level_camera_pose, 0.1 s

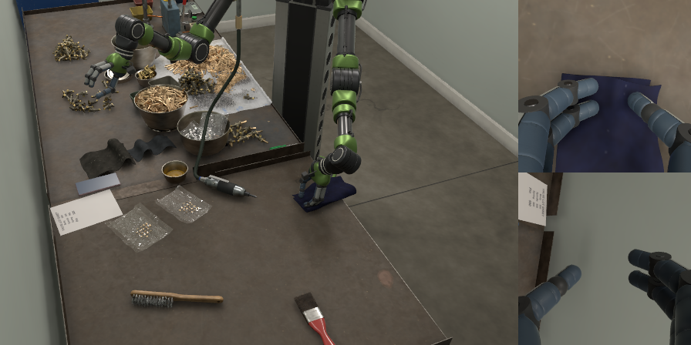R -521 931 1539, -56 39 -73, -24 -92 -31, 45, tips 0 -32 145, 12 31 146, -12 31 146. L 197 1263 1373, -32 94 -13, -49 -4 87, 28, tips 0 32 146, 12 -15 147, -12 -12 145. Camera 1286, 2 64 77, 100 -2 0
R370733635444539427476408469045t500500500i500500500m500500500 L549816593468594487451496587028t500500500i500500500m500500500

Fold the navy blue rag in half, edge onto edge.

R370733635444539427476408469046 L549817594468594487451495587022t500493499m500498501
